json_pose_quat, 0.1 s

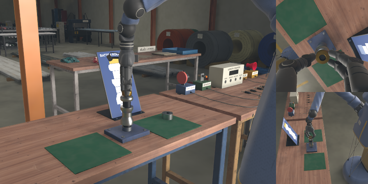R 757 -132 208, 1 0 -100, 68 -73 1, 36, tips 0 -30 177, 15 28 178, -15 28 179. Base. Camera -11 777 508, 59 -76 -25, -79 -61 1
{"arm": {"position": [0.757, -0.132, 0.208], "rotation": [0.002, 0.930, 0.367, 0.002], "gripper": 0.036, "thumb": [0.000, -0.030, 0.177], "index": [0.015, 0.028, 0.178], "middle": [-0.015, 0.028, 0.179]}, "base": [0.000, 0.000, 0.000]}

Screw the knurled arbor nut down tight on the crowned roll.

{"arm": {"position": [0.758, -0.133, 0.207], "rotation": [0.001, 0.985, 0.174, 0.001], "gripper": 0.018, "thumb": [0.000, -0.021, 0.174], "index": [0.015, 0.019, 0.176], "middle": [-0.015, 0.021, 0.176]}}
